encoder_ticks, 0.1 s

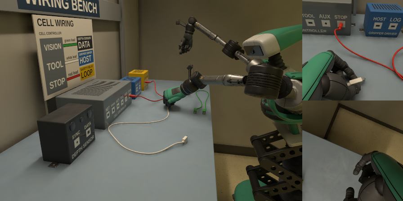R joints 147 44 -92 32 -86 110 -87, 642 -449 219, 32 67 -67, -1 -71 -71, 16, tips 17 25 107, 17 69 108, 7 44 74, -10 40 66, -21 39 59. L joints 146 51 -121 117 64 -42 113, 627 76 14, 18 -59 -78, -95 -30 0, 0, tips 16 -36 124, 16 -57 125, 6 -44 69, -10 -40 61, -21 -40 55. Torso joints 77. Base. Camera 471 1157 370, 22 -93 -30, -97 -23 0
3717,2552,1003,2416,1066,3300,1058,16,17,25,107,17,69,108,7,44,74,-10,40,66,-21,39,59,3705,2626,675,3374,2775,1572,3329,0,16,-36,124,16,-57,125,6,-44,69,-10,-40,61,-21,-40,55,77,0,0,2048

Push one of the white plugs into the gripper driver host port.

3717,2552,1002,2415,1066,3300,1058,17,17,25,106,17,68,108,7,44,74,-10,40,65,-21,39,59,3705,2626,675,3374,2775,1572,3329,0,16,-41,123,17,-52,124,6,-44,66,-10,-42,58,-21,-41,53,77,0,0,2048
